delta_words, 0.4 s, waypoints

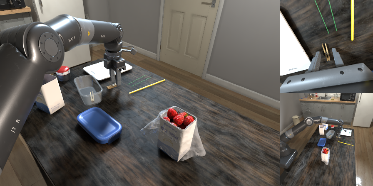R -105 452 751, 0 100 0, 61 0 -79, 40. Camera 483, 1 57 82, 100 -2 0

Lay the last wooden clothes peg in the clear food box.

R down 16 away 1 tipaway 0 close 28
